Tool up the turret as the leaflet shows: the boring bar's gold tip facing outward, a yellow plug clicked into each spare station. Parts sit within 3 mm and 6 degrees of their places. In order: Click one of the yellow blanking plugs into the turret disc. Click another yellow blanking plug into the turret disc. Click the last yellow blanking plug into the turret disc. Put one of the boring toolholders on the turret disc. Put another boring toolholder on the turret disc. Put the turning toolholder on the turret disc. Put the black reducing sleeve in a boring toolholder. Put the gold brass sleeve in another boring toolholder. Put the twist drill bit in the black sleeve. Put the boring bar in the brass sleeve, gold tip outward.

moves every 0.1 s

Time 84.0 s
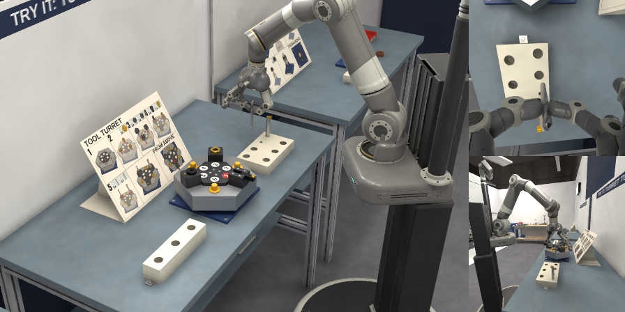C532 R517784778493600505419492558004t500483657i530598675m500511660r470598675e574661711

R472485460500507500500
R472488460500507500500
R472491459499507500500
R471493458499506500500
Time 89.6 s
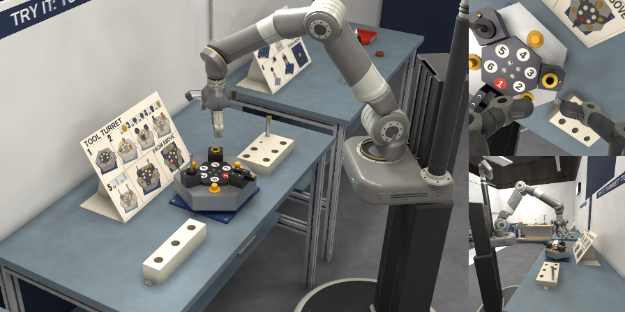C532 R489779738499600508490492599032t500471658i530625657m500527660r470625657e564664687

R529501543500516499500
R529501542500516500500
R529501542500516500500
R529502542500515500500
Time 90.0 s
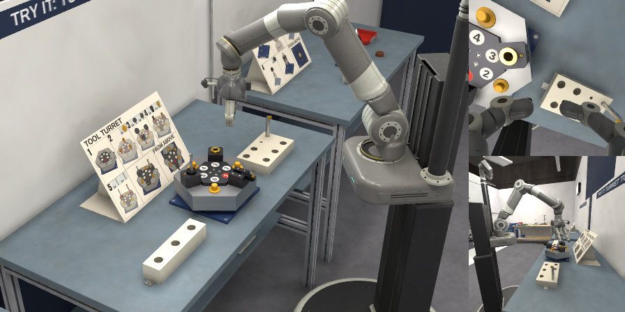C532 R502779757501600507515493599032t500471658i530625657m500527660r470625657e565663693

R529503542500515500500
R529504543500516499500
R529505542500516499500
R529507542501516500500
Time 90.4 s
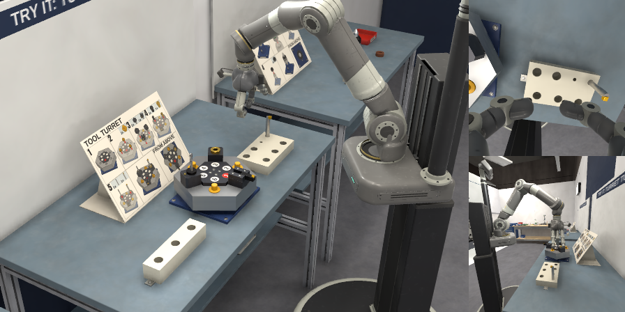C532 R515782776503600506538493592032t500471658i530625657m500527660r470625657e564665700

R529508542501516500500
R529510542500515500500
R527513541500515500500
R527517540501515500500
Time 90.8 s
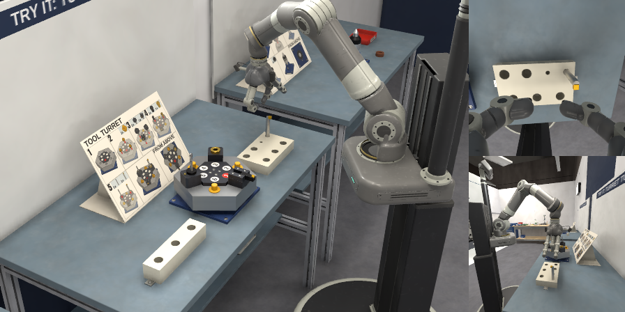C532 R528787794505600505559493580032t500471658i530625657m500527660r470625657e560669710

R525521536501514500500
R520526528501510501500
R514527520501507501500
R507522510501504500500
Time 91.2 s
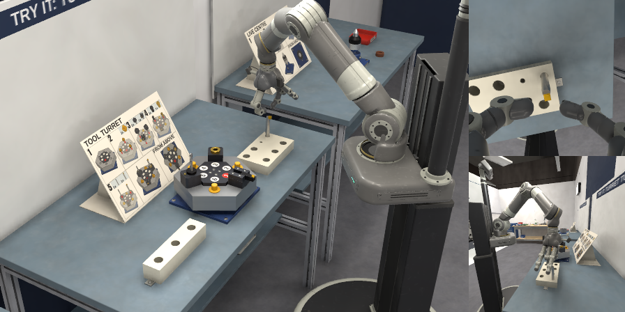C532 R535797805505600504570493571032t500471658i530625657m500527660r470625657e555677720

R502514503
R500506500
hold
hold
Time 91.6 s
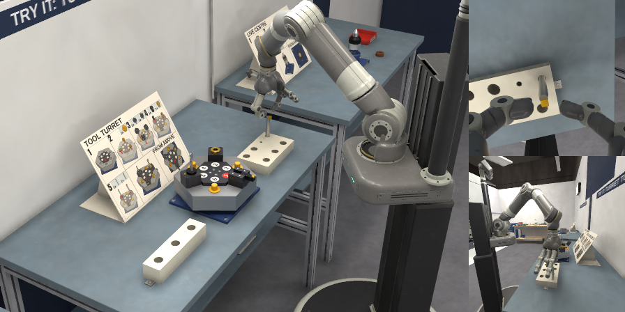C532 R536801806505600505571493571032t500471658i530625657m500527660r470625657e554679722

R500500499
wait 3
R500500499
hold
hold
R500506500
R500514500
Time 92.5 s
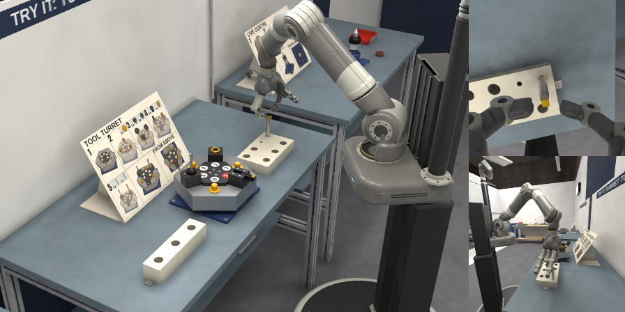C532 R536802806505600505571493571032t500471658i530625657m500527660r470625657e554679722

R500523500
R500528501t500503500m500497500
R500526501m500496499r500499501
R500521500t500503500m500497500r500500499
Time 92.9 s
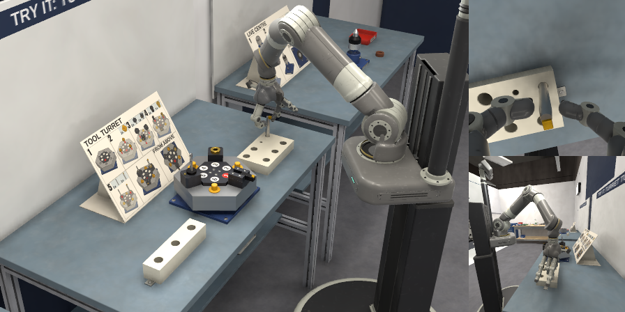C532 R536813806505600505570493571029t500473658i530625657m500525660r470625657e550684725

R501514499t500504500m500495500
R500508499r500501499
R500504500t500503500m500495500
Rt500503500m500495500
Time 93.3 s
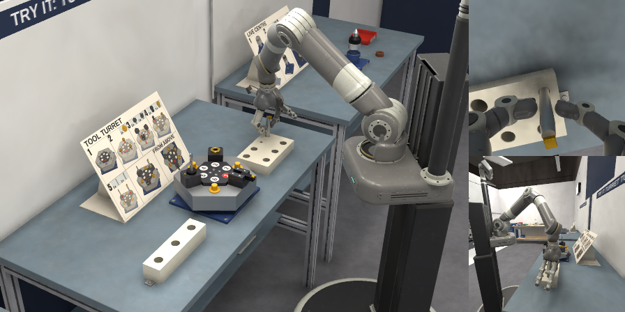C532 R536817806505600505570493571021t500476658i530625657m500520660r470622660e549686727

Rt500504500m500495500
Rt500504500m500495500
Rt500504500m500495500
Rt500500499m500499499
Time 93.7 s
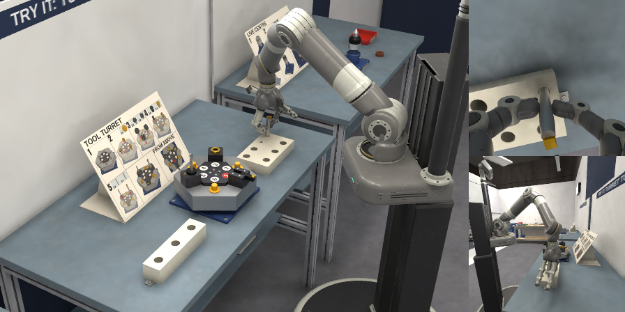C532 R536817806505600505571493571013t500479658i530625657m500515660r470623659e549686727

Rt500504497i500498502m500493496r500499500
Rt500508495i500494505m500486492r500496503
R500499500t500511494i500491508m500482490r500493506
R500494500i500491507m500484490r500493505
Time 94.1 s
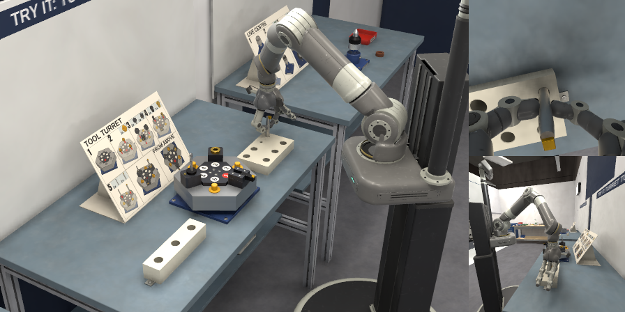C532 R536817806505600505571493571010t500480657i530618663m500513659r470615665e549686727

R500488500t500512494i500492506m500483490r500495504
R500481500i500492506r500495503
R500472500i500492505r500494504
R499463498500499500500i500492505
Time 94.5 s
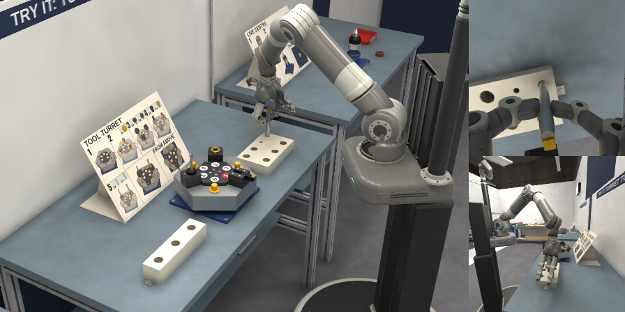C532 R536809806505600505571493570010t500480657i530610669m500513659r470609669e551682724

R497457495500497500500i500496503r500494503
R492456489499490500500i500494503
R485458481499483500500i500496502r500496502
R480464473500477499500i500501499r500494503
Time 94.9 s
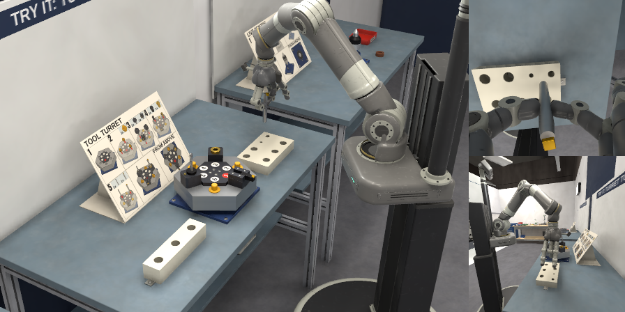C532 R531788800503600506556493583009t500480657i530599676m500513659r470603673e559672716

R476471468500472499500
R474478465499469499500
R474484465499469499500r500496501
R474488465500469500500
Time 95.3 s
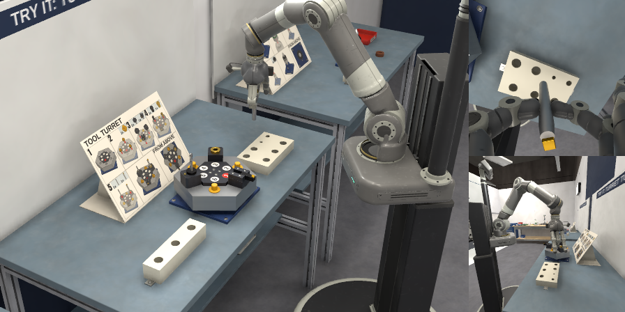C532 R520780784501600508512492599009t500480657i530602674m500513659r470596676e566664707

R474490465500469500500
R475493465499469500500
R474495466499470500500
R474496466500469500500
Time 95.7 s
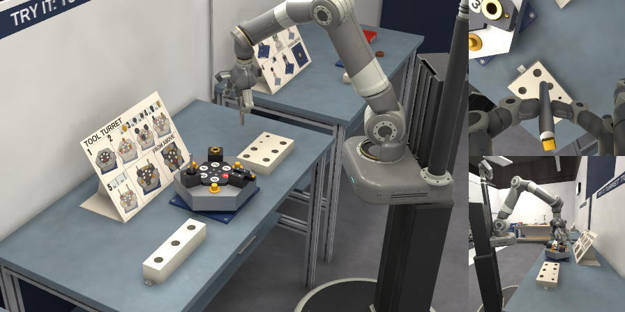C532 R508777769497600507464492593009t500480657i530603674m500513659r470595676e571661703

R475497465500469500500
R475498465499470500500
R474500465499470500500
R474501466499469500500
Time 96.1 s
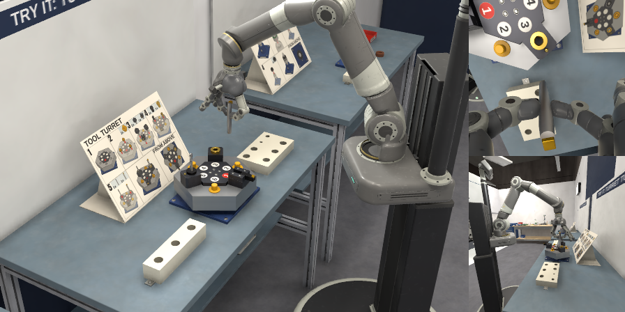C532 R496777753495600505425493565009t500480657i530603674m500513659r470595676e572660700

R475502466500470500500
R478504470500473501500
R481506474499477501500
R487507483499485500500
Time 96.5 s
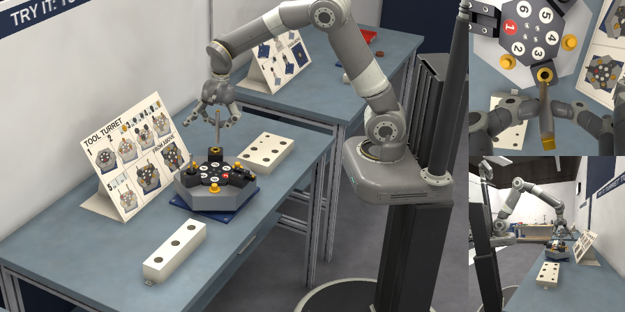C532 R487779740493600502405493531009t500480657i530603674m500513659r470595676e569662699

R493508490500492500500
R497505496500496501500
hold
hold
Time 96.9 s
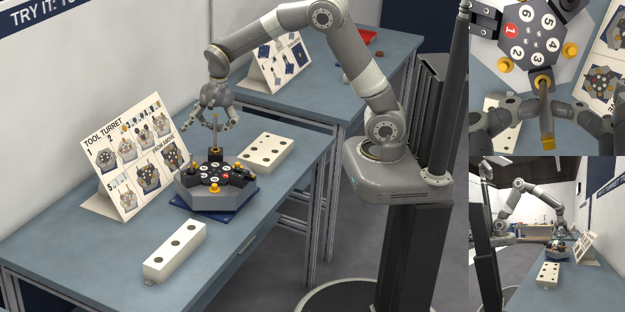C532 R486781739493600502404492526009t500480657i530603674m500513659r470595676e567662700

hold
hold
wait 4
R500502500500500499500
R500505500500499498500
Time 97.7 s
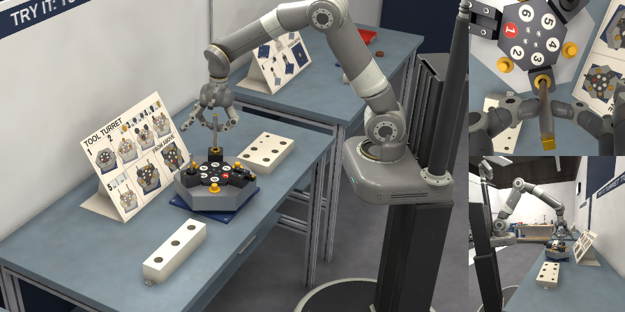C532 R486781739493600502404493526009t500480657i530603674m500513659r470595676e567663700

R500507500
R500509500
R501511500
R500514500
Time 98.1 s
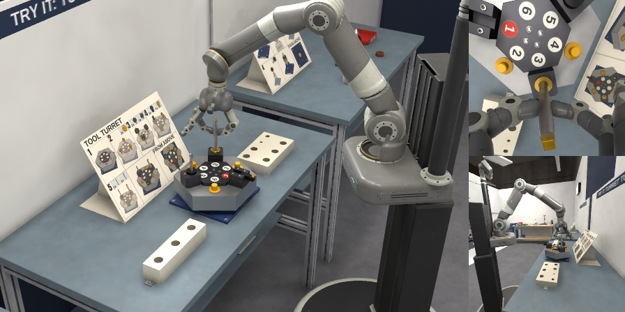C532 R486786739494600502404494526009t500480657i530603674m500513659r470595676e565664700

R500515500
R500514500
R501512500
R500510500
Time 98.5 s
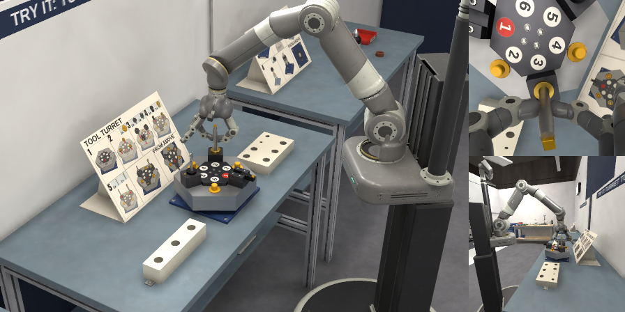C532 R486792739494600502403494526009t500480657i530603674m500513659r470595676e562666701

R500508500
R500506500
hold
hold
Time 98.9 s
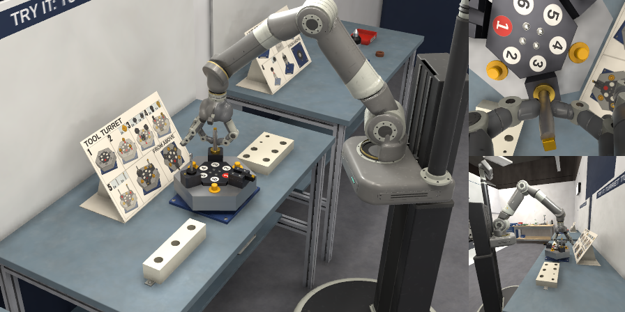C532 R486795739494600502403494526009t500481657i530603674m500513659r470595676e560667701

hold
Rt500509496i500504497m500486493r500499501
Rt500503499i500502499m500495498r500500501
R500499500t500499500i500501500m500501500r500500499
Rt500498500m500502500r500500499
Rt500497500m500502500
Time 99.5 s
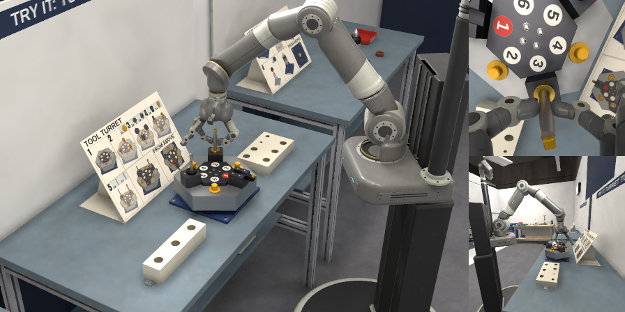C532 R486794739494600502404494526013t500479658i530602674m500515660r470594676e561667701

Rt500496500i500499500m500503499r500501500
Rt500493500i500510494m500508500r500514494
R500496500t500492500i500514490m500510500r500517491
R500490500t500486502i500515490m500516501r500516490
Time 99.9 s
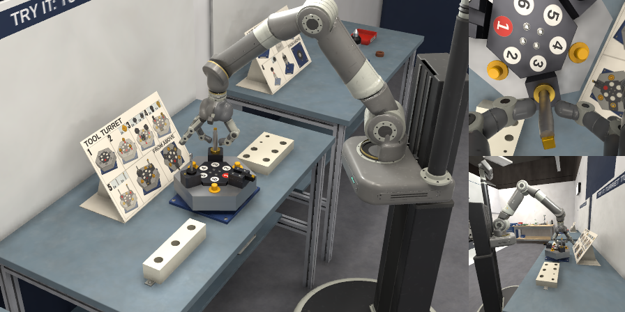C532 R486794739494600502404494526022t500474658i530606671m500520659r470602673e561667701

R500479500t500486509i500512490m500521514r500516489
R501467500t500482516i500509492m500516515
R503458500i500507494r500509493
R506454500t500492509m500505506r500504496
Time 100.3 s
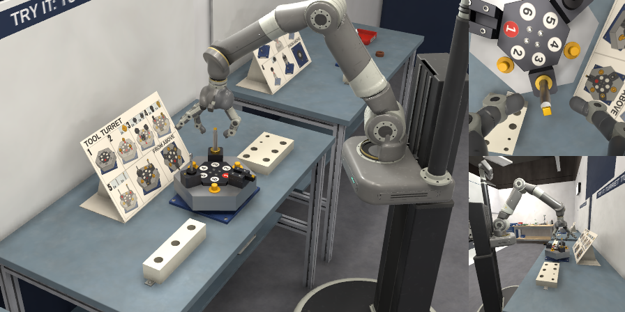C532 R486780739494600502404493526064t500455671i530622659m500542674r470621660e568662700

R517459501t500496504r500503497
R531469502t500496503
R542481502t500500499
R547492502t500503498
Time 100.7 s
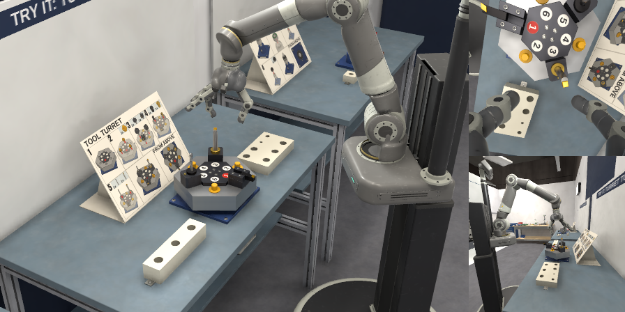C532 R499766739493600502404493526073t500449676i530624657m500545677r470624657e583655697

R545499502
R540502502
R529504501
R518505501
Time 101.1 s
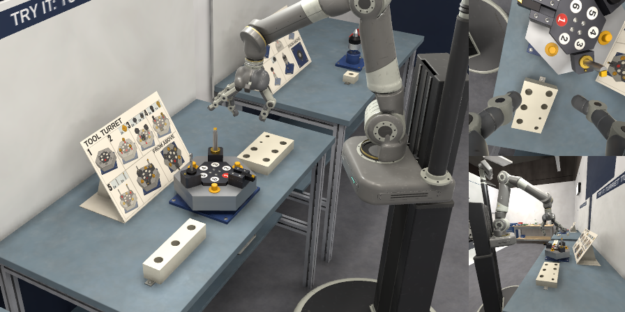C532 R516766740493600502404493526070t500452674i530624657m500545677r470624657e596651696

R509504501
hold
hold
hold
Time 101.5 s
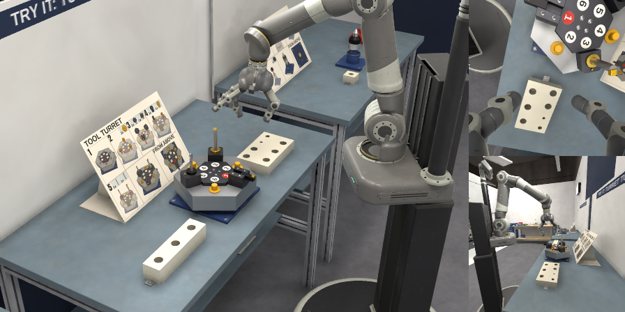C532 R518767740494600502404494526070t500453674i530624657m500545677r470624657e597651696

hold
hold
hold
hold
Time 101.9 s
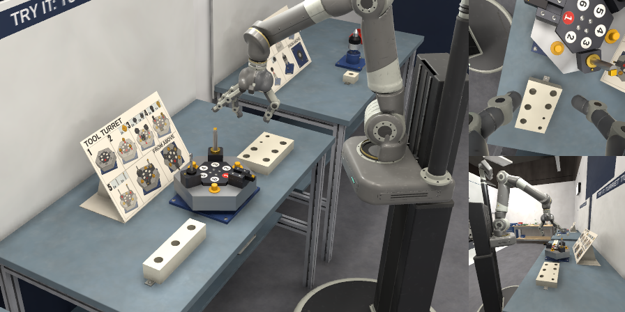C532 R518767740494600502404494526070t500453674i530624657m500545677r470624657e597651696

hold
hold
hold
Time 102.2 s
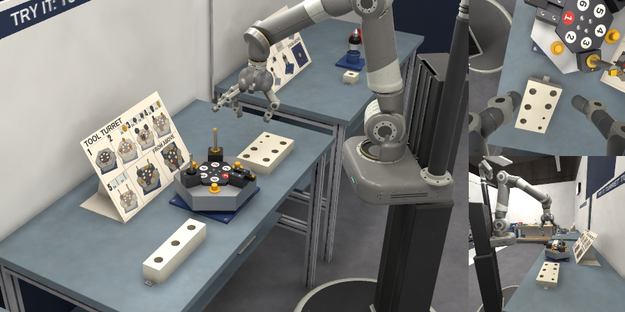C532 R518767740494600502404494526070t500453674i530624657m500545677r470624657e597651696

hold
hold
hold
hold
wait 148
done
